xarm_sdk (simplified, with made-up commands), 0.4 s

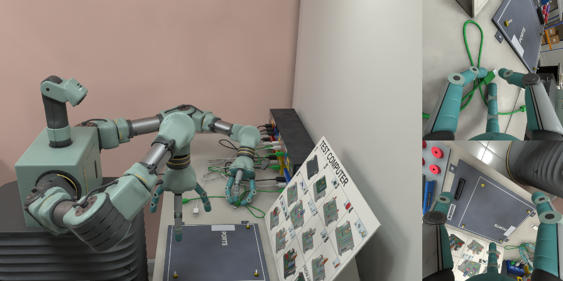R 388 -272 164, 0 0 -100, 0 100 0, 142, tips 0 -82 147, 71 41 147, -71 41 147. L 561 34 20, -23 -73 -65, -20 -61 76, 26, tips 0 21 147, 19 -9 147, -18 -10 146. Base. Camera 446 -1233 805, 2 91 -41, 100 -2 0
right.set_servo_cartesian([388.5, -271.7, 164.0, 179.9, -0.1, 180.0])
right.set_gripper_position(850)
right.move_thumb(0.0, -81.8, 146.7)
right.move_index(70.7, 40.8, 146.7)
right.move_middle(-70.7, 40.8, 146.7)
left.set_servo_cartesian([560.7, 33.8, 20.2, 130.2, -0.5, -17.6])
left.set_gripper_position(153)
left.move_thumb(0.0, 20.7, 147.0)
left.move_index(18.5, -9.2, 146.5)
left.move_middle(-18.2, -10.3, 146.3)
base.move(0.0, 0.0, 0.0)

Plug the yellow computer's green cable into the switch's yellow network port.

right.set_servo_cartesian([388.8, -271.5, 164.0, 180.0, -0.1, 180.0])
left.set_servo_cartesian([566.1, 35.3, 15.5, 125.9, -0.1, -22.7])
left.set_gripper_position(0)
left.move_thumb(0.0, 3.7, 139.8)
left.move_index(-0.6, 0.3, 136.8)
left.move_middle(0.1, 0.3, 136.5)
